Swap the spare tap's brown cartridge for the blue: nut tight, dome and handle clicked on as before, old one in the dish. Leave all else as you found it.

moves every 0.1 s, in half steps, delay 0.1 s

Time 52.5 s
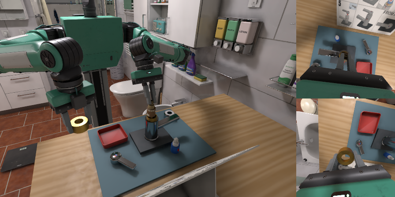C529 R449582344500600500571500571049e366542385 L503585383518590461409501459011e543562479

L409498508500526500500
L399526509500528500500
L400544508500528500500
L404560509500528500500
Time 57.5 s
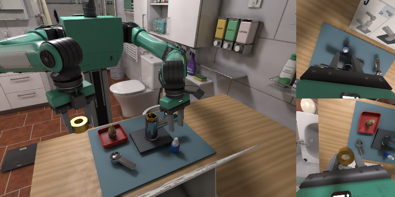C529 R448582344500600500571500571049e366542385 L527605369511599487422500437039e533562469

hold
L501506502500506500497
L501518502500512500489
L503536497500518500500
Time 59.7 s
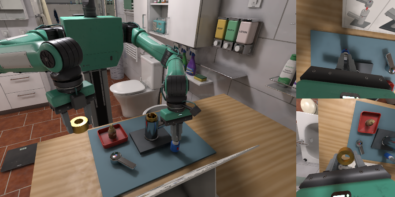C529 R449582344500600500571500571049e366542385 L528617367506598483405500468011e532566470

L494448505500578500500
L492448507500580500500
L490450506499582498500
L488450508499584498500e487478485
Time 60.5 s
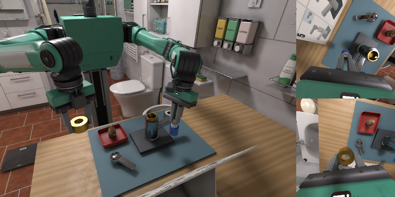C529 R449582344500600500571500571049e366542385 L524597368487598489436500577011e533555468

L480454517500582500500
L479456518499582498500
L476458518499582498500
L470464521502582499500
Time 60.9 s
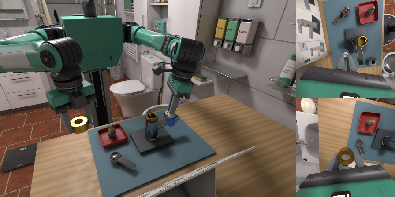C529 R448582344500600500571500571049e366542385 L520586371482598500500500600011e529546464

L467470523502580499500
L466480525500582500500
L466492527500582500500
L466504525500578500500
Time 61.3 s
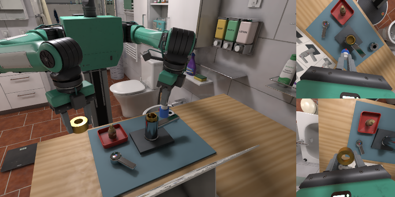C529 R448582344500600500571500571049e366542385 L513581376486598510558500582011e526543462

L469510522500570500500
L479512518500552500500
L489510512500534500500
L495504507500516500500e493492495
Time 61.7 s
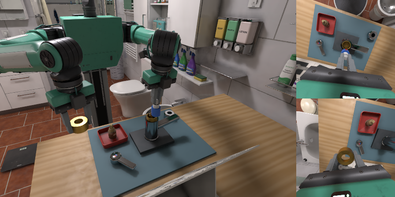C529 R448582344500600500571500571049e366542385 L507583379492598515587500550011e526544462

L498500504
L501496504500500500500
R500498503
hold
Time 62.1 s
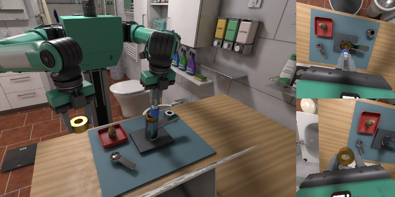C529 R448582344500600500571500571049e366542385 L507584379493598516590500543011e526543462

L498500510
L493502517e510498505
Re507500502 L490504525e519492513
Re507500502 L488508529e522490516
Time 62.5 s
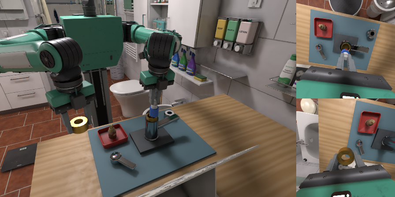C529 R449582344500600500571500571049e366541385 L505584382493598516590500543011e529542464

L491516526e516494512
L495520515e505498503
L498524507
L498526504
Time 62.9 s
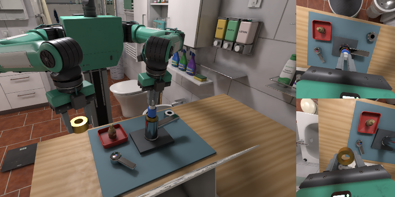C529 R449582344500600500571500571049e366541385 L504589385493598516590500543011e532542467

L498528504
L500524503
L500518503
L500512503
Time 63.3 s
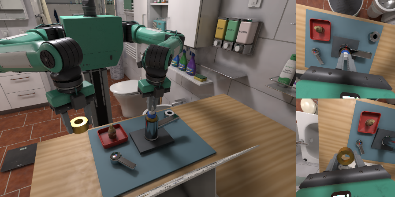C529 R449582344500600500571500571049e366541385 L504594385493598516590500543011e533544467

hold
hold
hold
L501502504500500500522
hold
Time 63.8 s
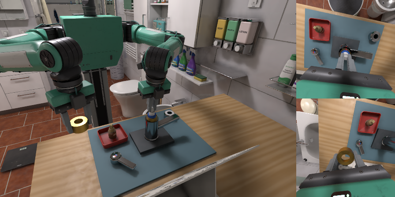C529 R448582344500600500571500571049e366541385 L504595385493598516590500543011e532545467

hold
hold
hold
hold
hold
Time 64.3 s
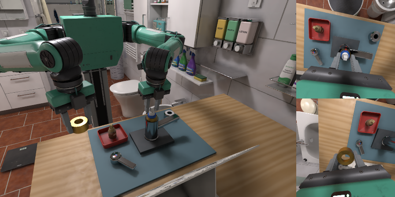C529 R448582344500600500571500571049e366541385 L504596385493598516590500543033e533545467

hold
L500496503
L500484500
L501472502499496498503
L504456505497482497500
R501498504 L509446513496464493508
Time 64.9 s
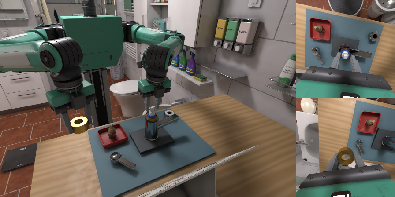C529 R448582344500600500571500571049e366541385 L504592385493599516589499546036e533543467

R512498511 L514454528494442490500
R526498520500496500500 L518472545491426487506
R549498534500490500500 L522492555489418488500
R568500547499486498500 L523506560489414491507
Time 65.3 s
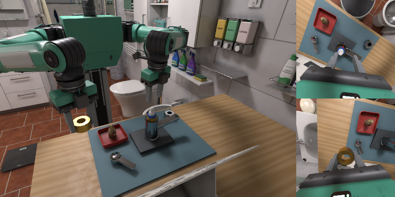C529 R452582346500600501569500572049e370541385 L507584391497600507559496581048e543540477

R579502553497484500500 L523516560488414492500
R583502555500484500500 L523520557486416493506
R585502558500484500500 L520526557486416496500
R585502558500482500500 L522528555486414499506
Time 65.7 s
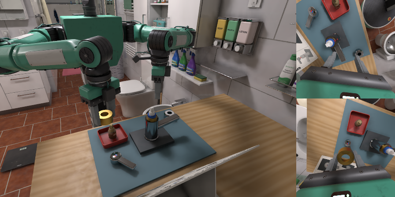C529 R470583357500600500560500580049e384541387 L512588404501600496499504600061e555543491

R585502558500482500500 L521530554484414503500
R583500555499484498500 L521532551483416505506
R584502557499484498500 L521536551481414506500
R584502557500484497500 L521536548480414507506
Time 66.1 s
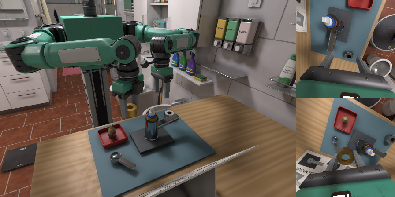C529 R486584368500600500550500586049e397541391 L517594414505599487446513583073e561546501

R579500553502484499500 L520538544480416510500
R569500546500484500500 L518542542481418511500e519528555
R550500536499488498500 L517546538478418514500
R530500522499494498500 L518548532476418515500
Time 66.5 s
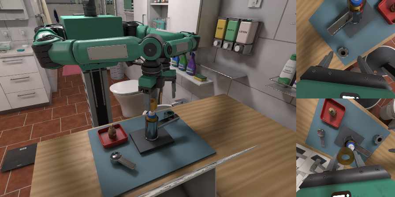C529 R504585379500600500539500592049e414541399 L522603423510597477407517532079e566553515

R511496509 L516548521478422517500
L515548514478428517500
R496498501 L510538505482446513500
L506522500489466509500
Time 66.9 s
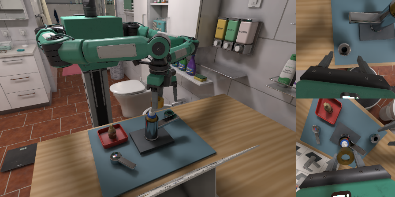C529 R509585382500600500537500593049e418541402 L526615429516593467406504467079e567563526

L500510500494484505500
L498502501
hold
hold
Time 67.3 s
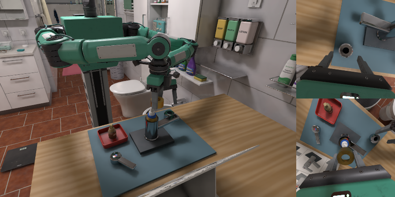C529 R509585382500600500537500593049e418541402 L527617429516592465410500457079e567565527

hold
hold
R494498500
L494498500
R494496500
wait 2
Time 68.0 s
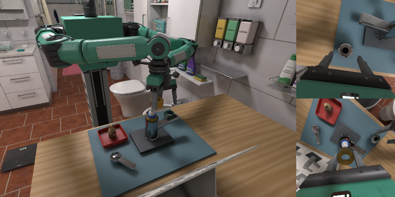C529 R508585382500600500537500593049e417541401 L526617428516592465409500458079e567565526

hold
R488500505 L500506497
R483504507 L502518493500500500490
R478512508 L504534486
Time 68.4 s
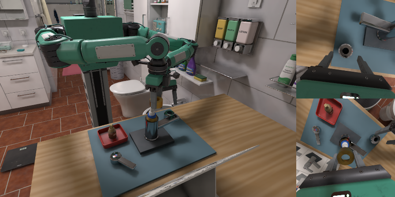C529 R507585382500600500537500593049e415541400 L527620428516592465409500458069e567566526

R478522511 L505544482e492514485
R483532507 L508546482
R490538504 L505538485
R495536504 L502526490
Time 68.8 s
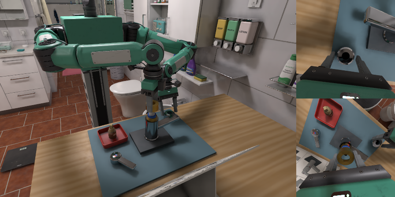C529 R504591384500600500537500593049e412544398 L529628424516592465409500457069e566568524

R497532503 L502512496499500498460
R496528501500498500500 L499502498499500498460
R496524501 L497498500500500500460
R496516501 L497498500500500500490
